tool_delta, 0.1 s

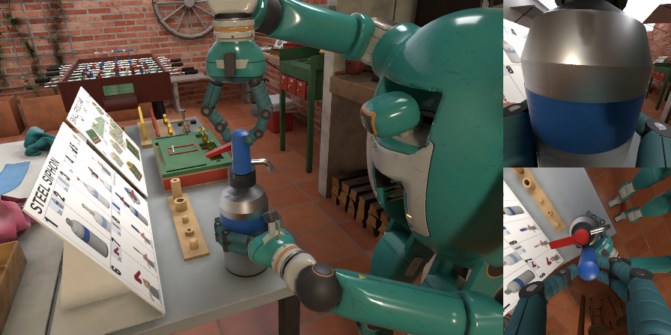R -29 193 536, -1 100 0, 99 1 -15, 21, tips 0 -19 144, 12 19 145, -12 19 145. L -42 405 601, -55 0 83, 83 0 55, 73, tips 0 45 145, 12 -45 146, -12 -45 146. Base. Camera 501, -2 43 90, 100 4 0

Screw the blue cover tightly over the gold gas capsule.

R501501499500500523485t500522490i500483494m500482494 L501500500500500500485t500474496i500525496m500525496
